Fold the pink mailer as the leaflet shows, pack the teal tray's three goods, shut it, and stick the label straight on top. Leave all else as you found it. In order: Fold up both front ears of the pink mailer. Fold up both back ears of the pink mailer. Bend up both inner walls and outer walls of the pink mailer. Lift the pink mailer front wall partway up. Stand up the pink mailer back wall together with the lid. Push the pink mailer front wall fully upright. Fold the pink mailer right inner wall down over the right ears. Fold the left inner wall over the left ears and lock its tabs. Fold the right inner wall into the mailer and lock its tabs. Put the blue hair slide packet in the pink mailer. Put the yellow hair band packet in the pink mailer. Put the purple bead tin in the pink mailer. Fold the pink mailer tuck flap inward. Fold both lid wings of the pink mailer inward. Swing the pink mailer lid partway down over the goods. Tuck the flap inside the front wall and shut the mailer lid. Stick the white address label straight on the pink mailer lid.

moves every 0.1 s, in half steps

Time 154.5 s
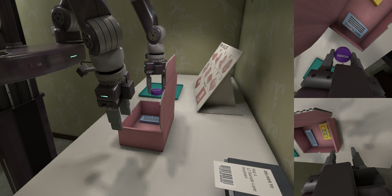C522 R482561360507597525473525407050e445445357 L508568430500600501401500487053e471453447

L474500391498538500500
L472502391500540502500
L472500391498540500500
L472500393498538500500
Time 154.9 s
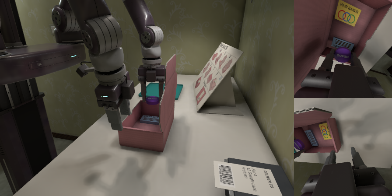C522 R482561359507597525473525407050e445445357 L502568407500600501401500515053e467456433

L474500401498536500500
L482500437498522500500
L491500476
L498498498498502500500
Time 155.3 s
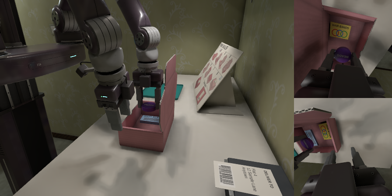C522 R482561359507597525473526407050e445445357 L500568396500600501404500528053e464459425

hold
hold
hold
hold
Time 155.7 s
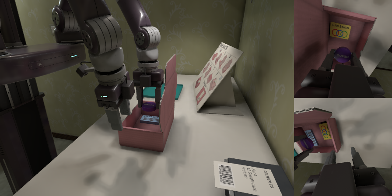C522 R482561359507597525473526407050e445445357 L500568396500600501404500528053e464458425

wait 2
L498500504
hold
L498498502
hold
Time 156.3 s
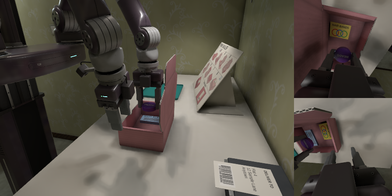C522 R482561359507597525473526407050e445445357 L500568396500600501404500528053e464459426

L498518502
L496554502
L496582502
L498590502
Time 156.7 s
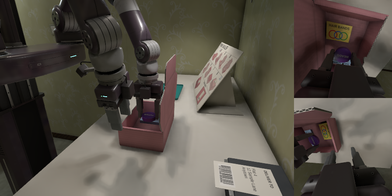C522 R482561359507597525473526407050e445445357 L499578396500600501404500528053e467466424

L498574502
L498546502
L498522502
L498508502
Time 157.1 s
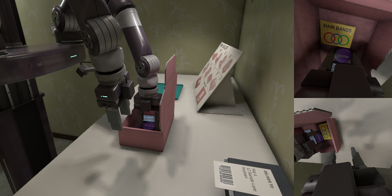C522 R482561359507597525473526407050e445445357 L499590396500600501404500528053e469475422

L498502502500500500510
L498502502500500500508
hold
hold
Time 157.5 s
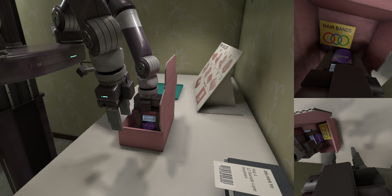C522 R482561359507597525473526407050e445446357 L499590396500600501404500529061e469476422

L498486502
L498468502
L500444502
L500420504
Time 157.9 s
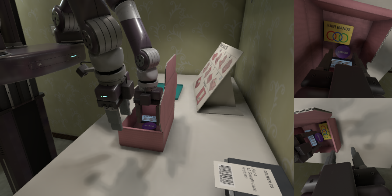C522 R482561359507597525473526407050e445445357 L499582396500600501404500529061e468470423

L500418512494492502500
L501436524482478507500
L505458536470466511500
L508472544464458511500
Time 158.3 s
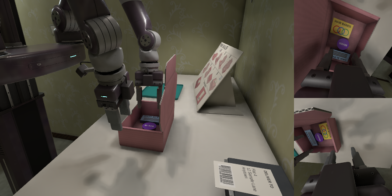C522 R482561359507597525473526407050e445445357 L500570401497599484401499511061e467458431

L508476548462454510500
L508478548460454510500
L508478546460454510500
L510478546460454510500
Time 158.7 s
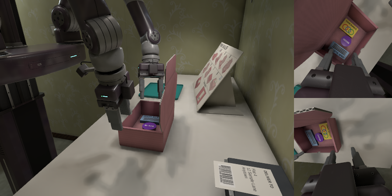C522 R482561360507597525473526407050e445445357 L503566411500590456403490479061e468455448

L516482543459454512500
L526490539459454512500
L525496527470464509500
L514498513486482503500
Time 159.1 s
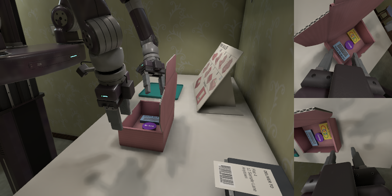C522 R482561360507597525473525407050e445446357 L508564419509577437414474457061e469459461

hold
L498498500
hold
hold
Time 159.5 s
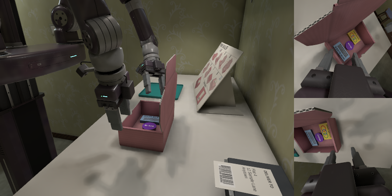C522 R482561360507597525473526407050e445445357 L508564419510577436414474456061e469459461

R508454498500500498500 L498502500500500500460
R520412495498500496500 L498504500500500500460
R522392493498500494500 L496504500500500500460
R524392493498500494500e453454518 L496506500500500500474
